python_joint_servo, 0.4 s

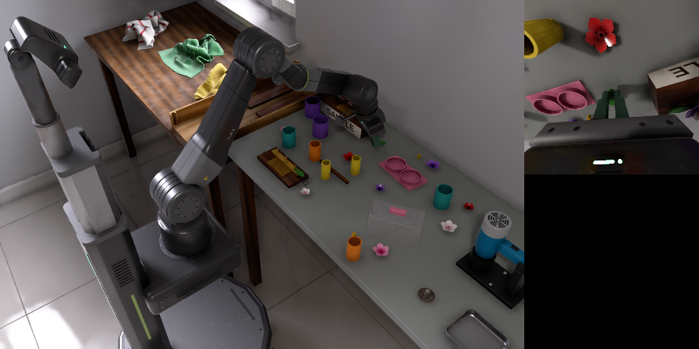R joints 1 48 69 -8 46 22, 714 -92 43, 30 -10 -95, 31 95 0, 10. Torso joints 351. Base. Camera -240 -916 1068, 39 62 -69, 82 -57 -5
arm.servo_j([0.009, 0.835, 1.210, -0.134, 0.797, 0.390])
arm.gripper.move(0.010)
torso.move(0.351)
base.move(0.000, 0.000, 0.000)

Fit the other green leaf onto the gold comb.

arm.servo_j([-0.002, 0.717, 1.325, -0.015, 0.782, 0.038])
arm.gripper.move(0.007)
